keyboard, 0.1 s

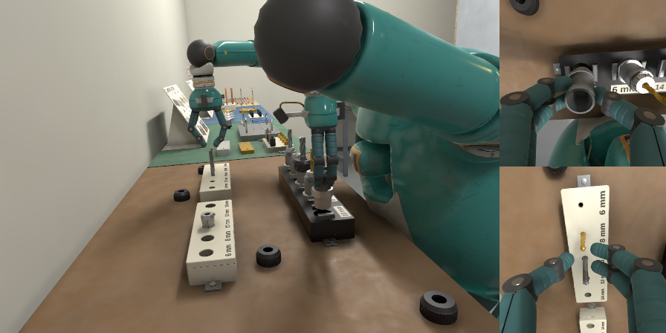R -126 187 954, 0 100 0, 100 0 5, 19, tips 0 -19 146, 12 17 146, -12 17 147. L 120 199 614, 0 100 -1, 5 1 100, 22, tips 0 19 145, 12 -20 147, -12 -20 147. Base. Camera 1175, -2 27 96, 100 7 0

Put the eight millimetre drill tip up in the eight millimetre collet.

R> d1 f8 L> f6 x15
